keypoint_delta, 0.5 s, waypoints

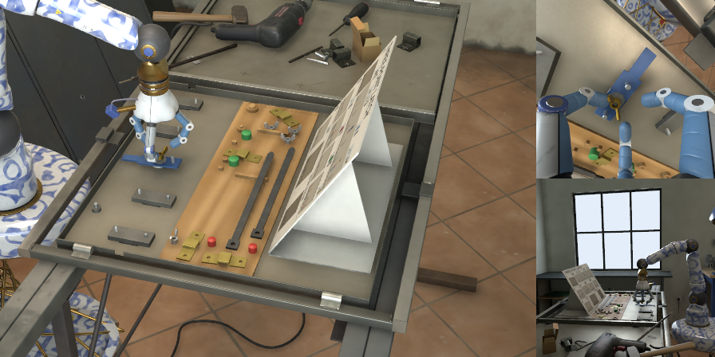R -216 1092 1528, 0 100 -1, 16 1 99, 47, tips 0 -32 133, 28 16 133, -27 15 132. Base. Camera 2024, 1 61 80, 100 -1 0

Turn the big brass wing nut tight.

R509499470500501505499501496t500501501i500500499m499500501
